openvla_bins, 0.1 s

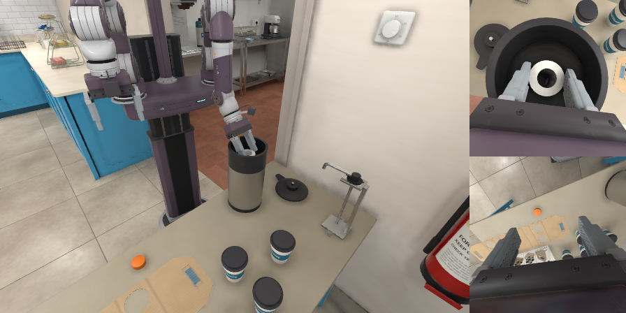R -309 -99 609, -1 82 58, 85 -30 44, 94. L 51 -19 849, 41 90 13, -69 40 -61, 53. Base. Camera 733, 1 -82 -58

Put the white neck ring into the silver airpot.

128 128 128 128 128 128 255 128 128 127 128 128 128 119 128 128 128
